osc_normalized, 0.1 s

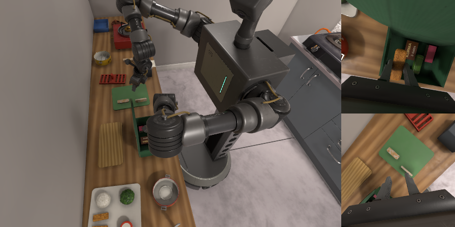R 451 -246 182, 23 -21 -95, -67 -74 0, 36. L 426 68 101, 24 -3 -97, -13 -99 0, 29. Base. Camera 528 484 931, -22 -53 -82, -94 33 4

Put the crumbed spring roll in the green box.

[0.000, 0.000, 0.000, 0.000, 0.000, 0.000, 0.34, -0.001, 0.002, -0.097, 0.000, 0.000, 0.000, 0.49, 0.000, 0.000, 0.000]
